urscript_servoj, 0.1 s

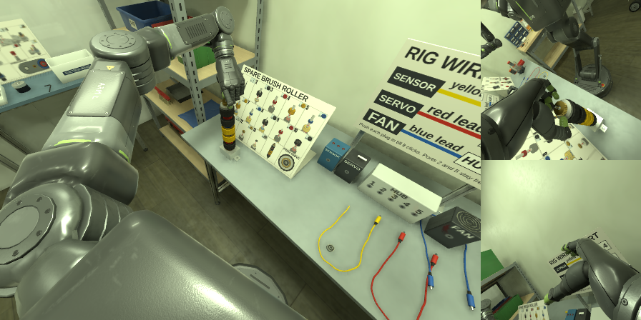R joints 153 25 145 128 112 96 85, 411 -298 438, 46 89 0, 82 -42 39, 96, tips 15 -12 123, 21 106 124, 4 106 125, -13 107 122, -28 104 102. L joints 99 43 -104 50 131 -109 -121, 485 354 252, 0 0 -100, 66 75 0, 25, tips 16 -19 106, 16 -75 108, 7 -43 72, -10 -40 63, -22 -40 56. Torso joints 386. Base. Head 31 52. Camera 57 40 621, 53 32 -79, 52 -85 0
servoj([2.6690, 0.4317, 2.5238, 2.2420, 1.9522, 1.6745, 1.4843]) # right
rq_move(0) # right
set_thumb([0.015, -0.012, 0.123]) # right
set_index([0.021, 0.106, 0.124]) # right
set_middle([0.004, 0.106, 0.125]) # right
set_ring([-0.013, 0.107, 0.122]) # right
set_little([-0.028, 0.104, 0.102]) # right
servoj([1.7284, 0.7541, -1.8076, 0.8661, 2.2885, -1.9057, -2.1081]) # left
rq_move(189) # left
set_thumb([0.016, -0.019, 0.106]) # left
set_index([0.016, -0.075, 0.108]) # left
set_middle([0.007, -0.043, 0.072]) # left
set_ring([-0.010, -0.040, 0.063]) # left
set_little([-0.022, -0.040, 0.056]) # left
set_torso([0.386])
set_base([0.000, 0.000, 0.0000])
set_head([0.5488, 0.9016])

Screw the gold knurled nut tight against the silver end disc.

servoj([2.6701, 0.4309, 2.5235, 2.2438, 1.9524, 1.6748, 1.4833]) # right
servoj([1.7303, 0.8159, -1.7901, 0.9327, 2.3140, -1.8124, -1.9344]) # left
set_index([0.017, -0.074, 0.108]) # left
set_middle([0.007, -0.043, 0.074]) # left
set_ring([-0.010, -0.040, 0.065]) # left
set_little([-0.022, -0.040, 0.058]) # left
set_base([0.000, 0.000, 0.0003])
set_head([0.5515, 0.9009])
